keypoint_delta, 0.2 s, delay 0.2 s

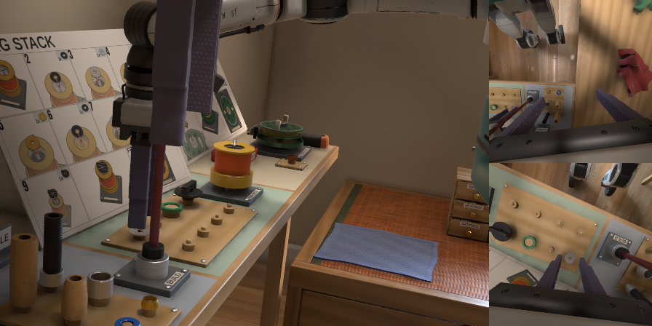R -111 334 928, 0 100 0, -5 0 -100, 44. L -38 115 577, 0 100 0, -10 0 -99, 128. Base. Camera 380, 3 26 97, 99 -10 0

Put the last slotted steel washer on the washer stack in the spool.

R500517501499500500499500500 L500500500 B500500500
